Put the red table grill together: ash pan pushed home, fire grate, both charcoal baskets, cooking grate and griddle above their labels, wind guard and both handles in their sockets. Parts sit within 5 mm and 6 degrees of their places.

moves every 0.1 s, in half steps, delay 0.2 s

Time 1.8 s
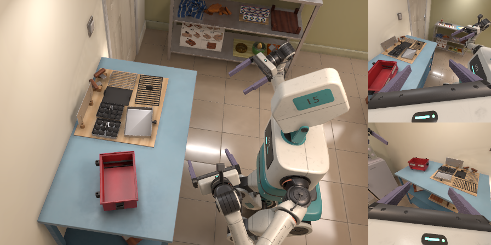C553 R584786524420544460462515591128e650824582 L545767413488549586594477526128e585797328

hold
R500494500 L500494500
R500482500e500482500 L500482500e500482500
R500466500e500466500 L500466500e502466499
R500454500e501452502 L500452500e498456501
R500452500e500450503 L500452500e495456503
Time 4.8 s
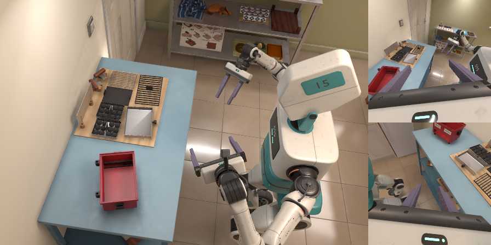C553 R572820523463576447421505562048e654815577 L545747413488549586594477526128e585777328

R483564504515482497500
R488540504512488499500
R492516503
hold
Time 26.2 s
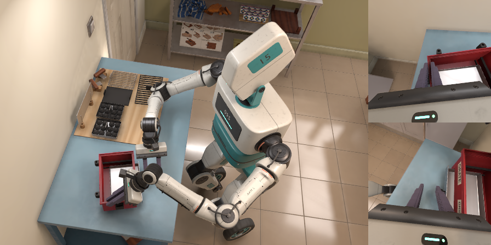C553 R495847427510585448401501483041e498817531 L453831393436577490483499599010e562793368

R478500496
R484498499
hold
hold
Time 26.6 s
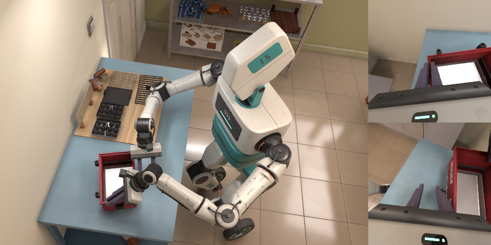C553 R490847426510585448401501483041e498815530 L453831393436577490483499599010e562793368

R500498500
R508498501
R508498501
hold
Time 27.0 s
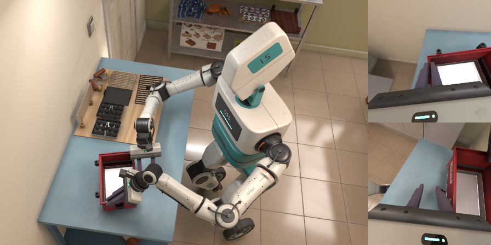C553 R490847426510585448401501483041e498815530 L453831393436577490483499599010e562793368

hold
hold
L502500499500498500520
hold
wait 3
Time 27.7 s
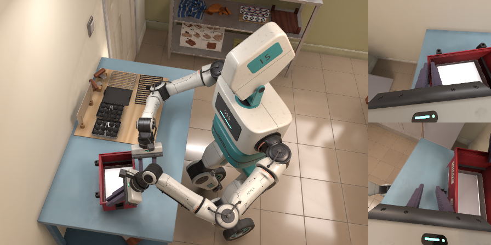C553 R491847426509585448401500484041e498816531 L453831393436577490483499599010e562793368

hold
hold
hold
hold
L498482501
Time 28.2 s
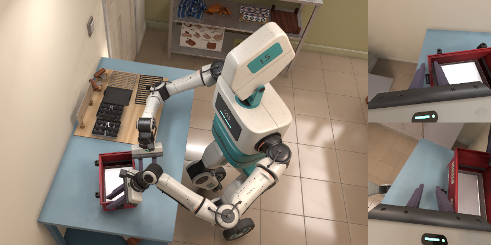C553 R491847426509585448401500484041e498816531 L453831393437577489482499598030e562793368

L500462500
L501438494500502500500
L507422490498504501500
L531414492501512504500
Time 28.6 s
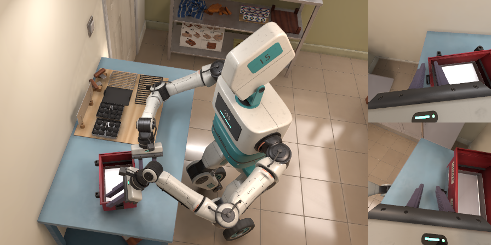C553 R491847426509585448401500484041e498816531 L453826393437577489483499598030e562792368

L556418499505522507500
L572422505507528510500
L579424510508530511500
L580424512509530509500
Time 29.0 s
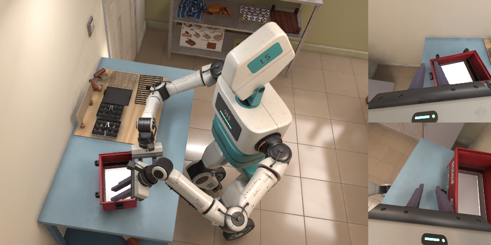C553 R491847426509585447401500484041e498816531 L461807392433574498494497600030e567786363

L580424512510530507500e571486462
L581424514511532509500
L581424514511532509500
L581424514510530507500
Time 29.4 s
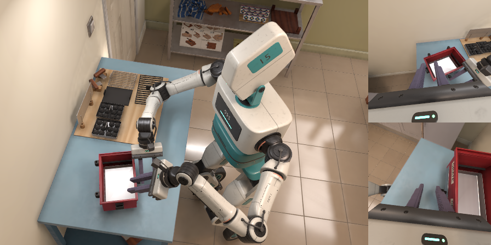C553 R491846426509585447401500484041e498815531 L478791394429568518516491598030e582783353

L582422515510530507500
L584422514512532506500
L584422511513532505500
L584422511513532505500
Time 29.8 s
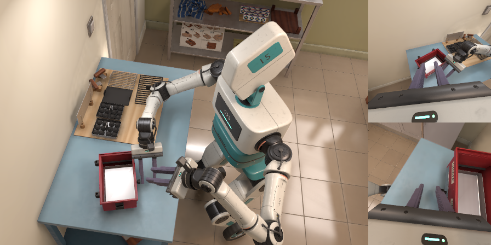C553 R491847426509585447401500484041e498815531 L496774397431561539539486591030e595781348

L584422511513530505500
L583426512512530503500
L576432510512528503500
L557448508510522503500
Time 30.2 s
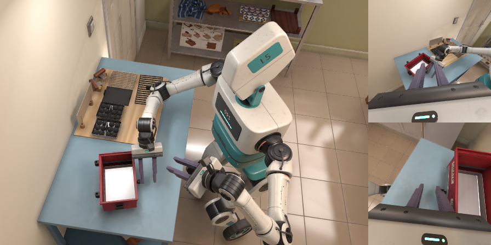C553 R491847426509585447401500484041e498815531 L514757400439554559558480579030e601779347

L535468504506514501500
L517484503
hold
hold
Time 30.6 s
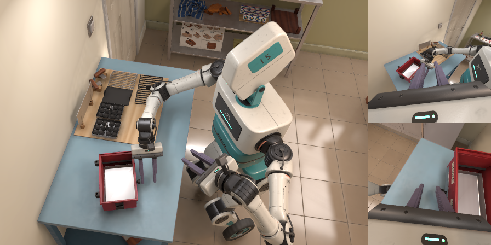C553 R491847426509585448401500484041e498815531 L525747401447549569569477569030e602777347

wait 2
R500480500
R501460504500498500489
R499450523500494500500
R498456548500488500500
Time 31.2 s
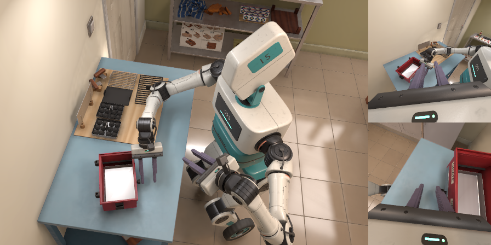C553 R491845426509585448401500484041e498815530 L525747402447549569569477569030e602777347

R497474578500478500500
R498492600499472498500e506502577
R496500608499470498500e512506582
R497502610499468498500
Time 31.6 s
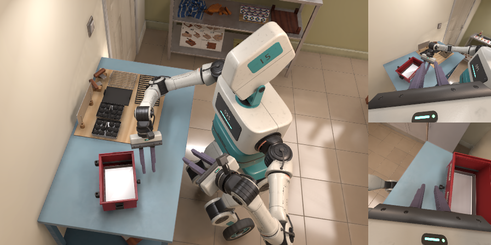C553 R490836436513585448403499474030e496811537 L525747401447549569569477569030e602777347

R497502610500468500500
R496502611502468499500
R496502611500470497500
R496502611500470497500
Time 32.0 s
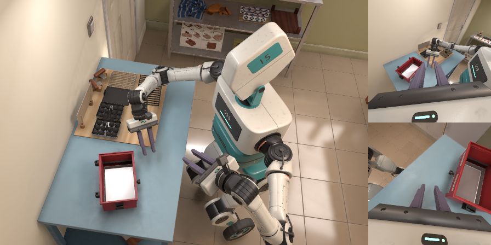C553 R489836459525584452412499453030e499811555 L525747402447549569569477569030e602777347

R496504611502468499500
R496502611500468500500
R496502611499470498500e522466555
R496502611502470499500e520460552
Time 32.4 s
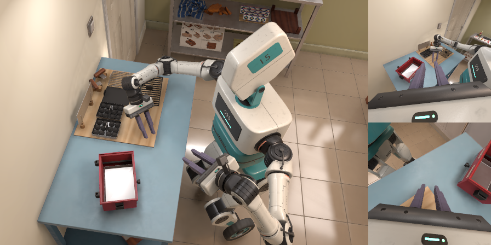C553 R488836484536584459425500434030e503807570 L525747402447549569569477569030e602777347

R494502612502470499500e519454548
R494500612502468499500e521456544
R494500612500468500500e521462537
R494502612500470500500e519468530
